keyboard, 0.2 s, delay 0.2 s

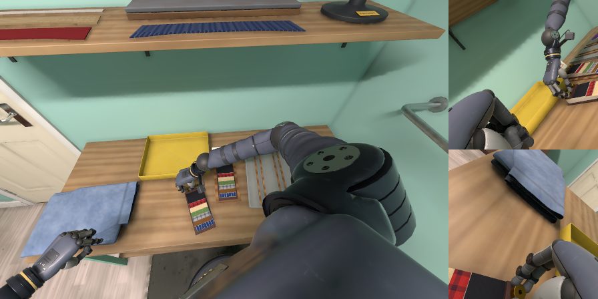R -174 749 349, 1 100 0, -100 1 -7, 12, tips 15 32 124, 24 58 125, 6 59 125, -10 41 58, -21 40 53. L -400 605 104, 22 87 44, -40 50 -77, 0, tips 21 -44 80, 18 -48 125, 6 -44 75, -10 -40 66, -22 -38 60. Base. Head -42 52. Camera 795, 0 79 62, 100 0 0

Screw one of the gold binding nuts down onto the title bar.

R> a1 e16 x12 thumb 0 1 -1
